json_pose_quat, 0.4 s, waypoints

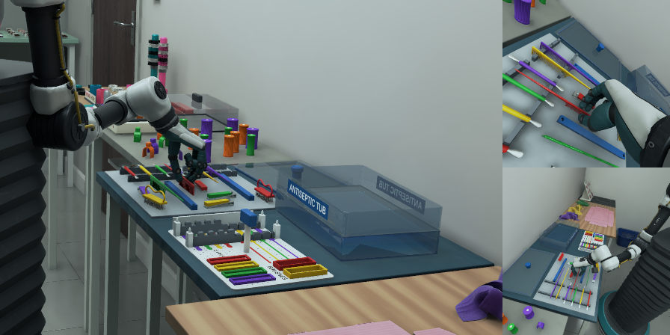R 459 -311 32, 0 0 -100, 66 -75 0, 10, tips 15 34 124, 24 59 126, 6 59 126, -10 40 66, -21 39 60. Base. Camera -1330 -982 542, 93 27 -24, 29 -96 6
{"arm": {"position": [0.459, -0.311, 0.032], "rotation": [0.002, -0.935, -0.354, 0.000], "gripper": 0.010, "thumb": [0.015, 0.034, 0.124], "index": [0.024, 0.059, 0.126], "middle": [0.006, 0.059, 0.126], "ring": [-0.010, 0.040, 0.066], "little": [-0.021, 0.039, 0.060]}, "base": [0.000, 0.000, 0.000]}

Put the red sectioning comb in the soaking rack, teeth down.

{"arm": {"gripper": 0.000, "thumb": [0.015, 0.039, 0.124], "index": [0.024, 0.051, 0.126], "middle": [0.006, 0.052, 0.126], "ring": [-0.010, 0.040, 0.067], "little": [-0.020, 0.039, 0.060]}}
